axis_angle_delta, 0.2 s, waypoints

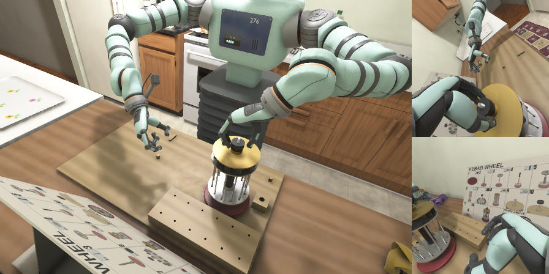R 554 -3 150, -26 74 -62, 96 24 -11, 26, tips 13 13 91, 14 66 92, 5 37 62. L 525 187 220, 0 1 -100, -37 93 1, 35, tips 13 -15 105, 18 -64 106, 3 -62 105. Base. Camera 914 287 541, -71 -34 -62, -48 87 7

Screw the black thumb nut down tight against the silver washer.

right position: 0.1 -0.1 0.0; rotation: -0.97 -0.17 -0.18 0.4; gripper: 2.6; thumb: 0.0 -0.1 0.0; index: 0.0 0.0 0.0; middle: 0.0 0.0 -0.1
left position: 0.0 -0.2 0.0; rotation: -0.03 -0.01 1.00 27.5; gripper: 3.6; thumb: 0.0 0.1 0.0; index: 0.0 0.0 0.0; middle: 0.0 0.0 0.0
base: 0.0 0.0 0.0
